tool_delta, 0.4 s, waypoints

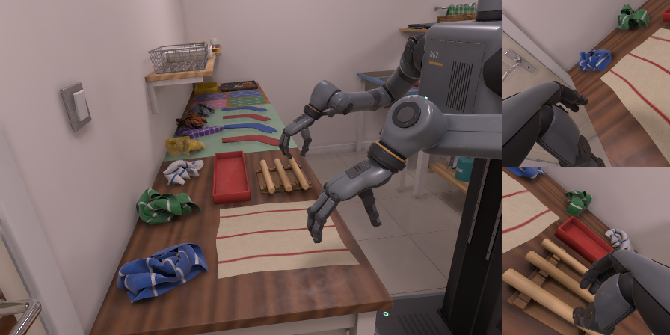R 123 428 1054, 0 100 1, -100 0 -7, 30, tips 17 25 122, 26 70 124, 6 73 124, -15 75 121. L 150 363 523, 1 100 -1, 100 -1 4, 96, tips 17 13 122, 29 -106 123, 6 -107 125, -18 -107 121. Base. Camera 1325, -3 41 91, 100 8 0

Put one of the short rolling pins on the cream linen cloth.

R504499519500501499508t499494501i500504501m500501501r500500500
